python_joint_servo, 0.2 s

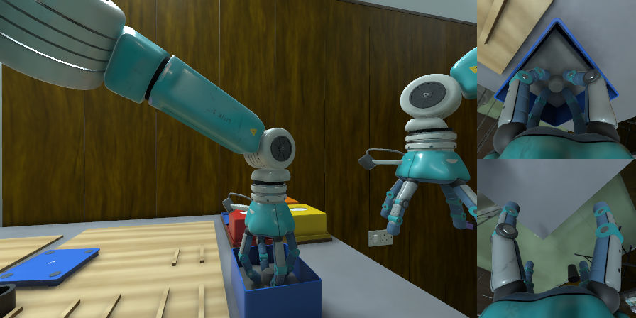R joints 118 68 -125 100 -62 62 -64, 480 -322 131, 0 1 -100, 20 -98 -1, 126, tips 0 -73 123, 72 0 123, 0 72 124, -73 0 123. L joints 110 8 -111 61 -55 63 74, 484 -53 46, -1 -1 -100, 98 19 -1, 31, tips 0 22 123, 22 0 123, 0 -22 123, -22 0 123. Torso joints 380. Base. Head 0 0. Camera 168 0 244, 100 0 0, 0 -100 0
right.servo_j([2.067, 1.183, -2.178, 1.738, -1.075, 1.082, -1.117])
right.gripper.move(0.126)
right.move_thumb(0.000, -0.073, 0.123)
right.move_index(0.072, 0.000, 0.123)
right.move_middle(0.000, 0.072, 0.124)
right.move_ring(-0.073, 0.000, 0.123)
left.servo_j([1.917, 0.141, -1.929, 1.069, -0.959, 1.100, 1.284])
left.gripper.move(0.031)
left.move_thumb(0.000, 0.022, 0.123)
left.move_index(0.022, 0.000, 0.123)
left.move_middle(0.000, -0.022, 0.123)
left.move_ring(-0.022, 0.000, 0.123)
torso.move(0.380)
base.move(0.000, 0.000, 0.000)
head.move(0.001, 0.002)

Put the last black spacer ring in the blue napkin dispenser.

right.move_thumb(0.000, -0.072, 0.124)
right.move_middle(0.000, 0.072, 0.123)
right.move_ring(-0.072, 0.000, 0.123)
left.servo_j([1.942, 0.157, -1.915, 1.082, -0.950, 1.120, 1.285])
left.gripper.move(0.035)
left.move_thumb(0.000, 0.024, 0.123)
left.move_index(0.025, 0.000, 0.123)
left.move_middle(0.000, -0.025, 0.123)
left.move_ring(-0.025, 0.000, 0.123)
base.move(0.000, 0.000, 0.001)
